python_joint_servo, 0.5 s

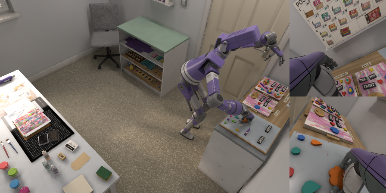R joints 96 66 -98 105 78 -28 -8, 474 -220 13, 0 0 -100, 67 74 0, 31, tips 16 15 108, 16 79 109, 6 43 74, -10 40 66. L joints 117 44 -46 118 71 -114 60, 476 162 399, 0 0 -100, -100 0 0, 96, tips 15 12 123, 21 -106 124, 4 -106 125, -13 -107 122. Torso joints 397. Base. Camera 321 -1618 1440, -37 59 -72, 84 54 1
right.servo_j([1.681, 1.157, -1.716, 1.840, 1.360, -0.489, -0.147])
right.gripper.move(0.031)
right.move_thumb(0.016, 0.015, 0.108)
right.move_index(0.016, 0.079, 0.109)
right.move_middle(0.006, 0.043, 0.074)
right.move_ring(-0.010, 0.040, 0.066)
left.servo_j([2.040, 0.763, -0.809, 2.067, 1.241, -1.996, 1.045])
left.gripper.move(0.096)
left.move_thumb(0.015, 0.012, 0.123)
left.move_index(0.021, -0.106, 0.124)
left.move_middle(0.004, -0.106, 0.125)
left.move_ring(-0.013, -0.107, 0.122)
torso.move(0.397)
base.move(0.000, 0.000, 0.000)

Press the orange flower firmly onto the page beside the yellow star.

right.servo_j([1.673, 1.152, -1.717, 1.832, 1.356, -0.482, -0.148])
right.gripper.move(0.013)
right.move_thumb(0.016, 0.021, 0.106)
right.move_index(0.016, 0.072, 0.107)
right.move_middle(0.006, 0.043, 0.071)
right.move_ring(-0.010, 0.040, 0.063)
left.servo_j([2.040, 0.763, -0.810, 2.065, 1.241, -1.996, 1.044])
